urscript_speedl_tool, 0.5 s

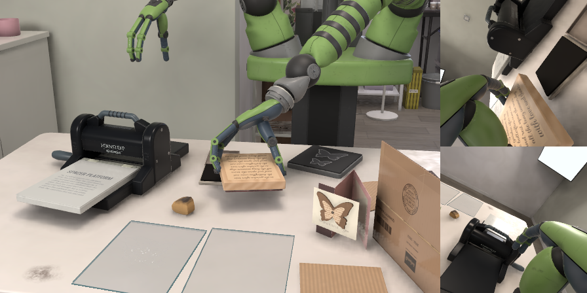R -180 242 1388, -8 98 -15, -45 -17 -87, 118, tips 16 -27 141, 23 110 144, 6 110 144. L 64 425 1051, -5 82 -58, 100 8 3, 118, tips 17 24 142, 23 -113 142, 7 -113 143. Camera 1225, 0 33 94, 100 1 0

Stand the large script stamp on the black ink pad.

speedl(in_tool([0.000, 0.000, 0.000, 0.00, 0.00, 0.00]), a=5) # right
rq_move(0) # right
set_thumb([0.000, 0.000, 0.000]) # right
set_index([0.000, 0.000, 0.000]) # right
set_middle([0.000, 0.000, 0.000]) # right
speedl(in_tool([0.120, -0.080, -0.077, -0.13, -0.01, -0.22]), a=5) # left
rq_move(21) # left
set_thumb([-0.004, 0.002, 0.001]) # left
set_index([-0.001, 0.004, -0.001]) # left
set_middle([0.002, 0.001, 0.001]) # left
